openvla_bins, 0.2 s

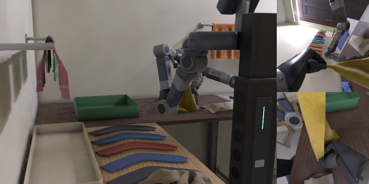R 341 67 1854, 26 84 -48, -93 34 10, 0, tips 15 38 125, 21 52 126, 4 50 125, -13 51 121, -28 54 109. L 254 -154 1785, 13 49 86, -88 45 -12, 0, tips 14 -44 125, 21 -56 127, 4 -47 126, -13 -47 121, -28 -49 109. Base. Camera 468, 0 -98 -19

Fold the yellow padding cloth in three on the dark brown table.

128 128 128 128 128 128 0 128 131 128 128 126 128 128 126 128 128 127 128 128 126 128 128 128 128 128 128 128 0 128 128 128 128 128 128 128 128 128 128 128 128 128 128 128 128 128 128
